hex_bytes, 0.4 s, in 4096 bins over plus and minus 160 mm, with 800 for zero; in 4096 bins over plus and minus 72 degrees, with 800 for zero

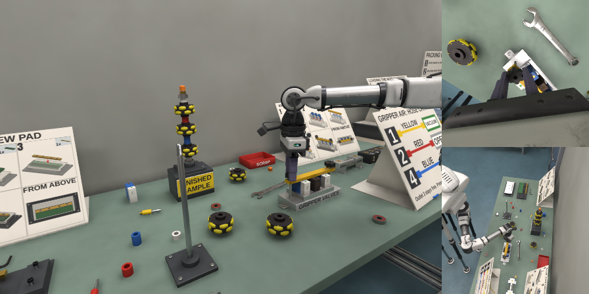R 194 286 662, -1 100 0, 4 0 100, 30. Base. Camera 1238, -1 28 96, 100 5 0

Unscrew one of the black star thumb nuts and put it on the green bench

8017FF7F980580126EFFF800800800
